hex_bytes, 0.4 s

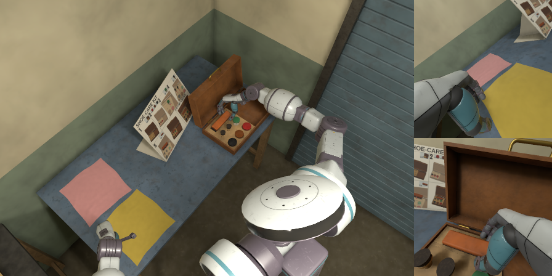R 102 1544 1097, -22 93 -30, -76 3 65, 46, tips 21 22 153, 29 92 154, 6 85 153. L -432 1505 388, 0 100 1, 63 1 -78, 50, tips 21 -23 153, 30 -93 155, 5 -93 155. Base. Camera 1608, 0 85 52, 100 0 0

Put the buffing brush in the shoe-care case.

9FB7AD5EA80977C7AD91E80382B80180D7FD8008017F97FF8077FD80C80080080094B800800800800800800800800800800800800
